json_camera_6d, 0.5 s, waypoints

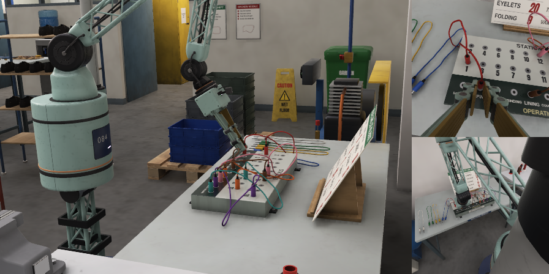R 131 32 1913, 52 85 5, -35 26 -90, 14. Base. Camera 633, -4 -96 -26
{"arm": {"position": [0.131, 0.032, 1.913], "rotation": [0.780, -0.453, -0.432, -0.348, 0.260, -0.901], "gripper": 0.014}, "base": [0.000, 0.000, 0.000]}

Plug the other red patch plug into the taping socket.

{"arm": {"position": [0.133, 0.046, 1.917], "rotation": [0.788, -0.440, -0.430, -0.347, 0.259, -0.901], "gripper": 0.000}, "base": [0.000, 0.000, 0.000]}
